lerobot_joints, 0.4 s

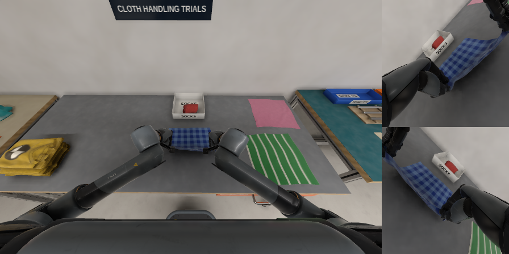R joints 4 37 -43 135 5 -86 48, 423 -106 915, -7 -1 -100, 99 15 -7, 0, tips 15 43 123, 24 48 124, 6 50 125, -13 48 121. L joints 7 43 -44 134 11 -81 47, 437 112 914, -6 3 -100, -97 23 6, 0, tips 16 -41 123, 24 -51 125, 6 -46 124, -13 -47 121. Torso joints 713. Base. Head 0 52. Camera 125 0 1461, 62 0 -79, 0 -100 0
{"right_j1.pos": 3.6, "right_j2.pos": 37.3, "right_j3.pos": -43.4, "right_j4.pos": 134.7, "right_j5.pos": 5.2, "right_j6.pos": -85.5, "right_j7.pos": 48.3, "right_grip.pos": 0, "right_thumb_x.pos": 14.8, "right_thumb_y.pos": 42.9, "right_thumb_z.pos": 123.3, "right_index_x.pos": 23.6, "right_index_y.pos": 48.1, "right_index_z.pos": 124.2, "right_middle_x.pos": 5.6, "right_middle_y.pos": 49.8, "right_middle_z.pos": 125.3, "right_ring_x.pos": -12.6, "right_ring_y.pos": 47.8, "right_ring_z.pos": 120.8, "left_j1.pos": 7.0, "left_j2.pos": 42.8, "left_j3.pos": -43.7, "left_j4.pos": 133.9, "left_j5.pos": 10.7, "left_j6.pos": -80.6, "left_j7.pos": 46.8, "left_grip.pos": 0, "left_thumb_x.pos": 16.2, "left_thumb_y.pos": -41.4, "left_thumb_z.pos": 123.3, "left_index_x.pos": 23.8, "left_index_y.pos": -50.8, "left_index_z.pos": 125.0, "left_middle_x.pos": 5.6, "left_middle_y.pos": -46.2, "left_middle_z.pos": 123.7, "left_ring_x.pos": -12.6, "left_ring_y.pos": -47.4, "left_ring_z.pos": 121.2, "t1.pos": 713.3, "forward.pos": 0.0, "left.pos": 0.0, "turn_left.pos": 0.0, "pan.pos": -0.1, "tilt.pos": 52.0}

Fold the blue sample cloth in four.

{"right_j1.pos": 2.5, "right_j2.pos": 37.2, "right_j3.pos": -45.3, "right_j4.pos": 136.2, "right_j5.pos": 2.7, "right_j6.pos": -86.5, "right_j7.pos": 49.1, "right_grip.pos": 0, "right_thumb_x.pos": 22.2, "right_thumb_y.pos": 78.3, "right_thumb_z.pos": 103.6, "right_index_x.pos": 21.6, "right_index_y.pos": 27.0, "right_index_z.pos": 112.4, "right_middle_x.pos": 5.6, "right_middle_y.pos": 36.6, "right_middle_z.pos": 117.8, "right_ring_x.pos": -13.1, "right_ring_y.pos": 47.7, "right_ring_z.pos": 120.9, "left_j1.pos": 4.5, "left_j2.pos": 44.1, "left_j3.pos": -43.1, "left_j4.pos": 135.9, "left_j5.pos": 10.6, "left_j6.pos": -80.0, "left_j7.pos": 46.8, "left_grip.pos": 0, "left_thumb_x.pos": 21.9, "left_thumb_y.pos": -76.2, "left_thumb_z.pos": 104.3, "left_index_x.pos": 21.7, "left_index_y.pos": -26.0, "left_index_z.pos": 112.8, "left_middle_x.pos": 5.6, "left_middle_y.pos": -36.6, "left_middle_z.pos": 118.2, "left_ring_x.pos": -13.1, "left_ring_y.pos": -47.3, "left_ring_z.pos": 121.2, "t1.pos": 713.3, "forward.pos": 0.0, "left.pos": 0.0, "turn_left.pos": 0.0, "pan.pos": 0.0, "tilt.pos": 52.0}
